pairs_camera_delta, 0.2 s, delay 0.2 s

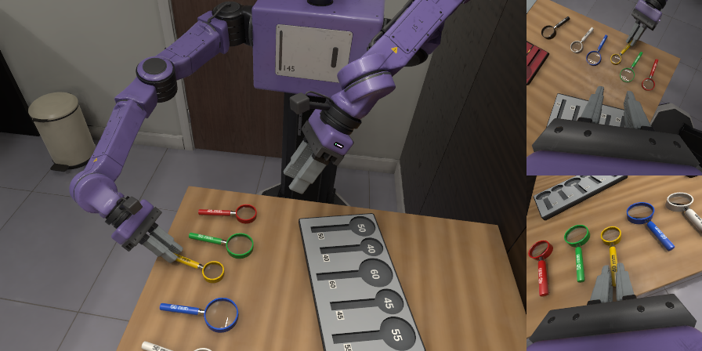R -195 167 854, 73 65 21, -38 64 -67, 13. L 60 5 728, -51 75 42, -17 -56 81, 38. Camera 733, 0 -72 -69

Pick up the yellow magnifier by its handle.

R: position x=+3 y=-15 z=-15 rotation rx=-0.5 ry=-0.4 rz=-0.4 grip=-13 | L: position x=-5 y=+5 z=+3 rotation rx=-0.7 ry=+1.6 rz=-1.3
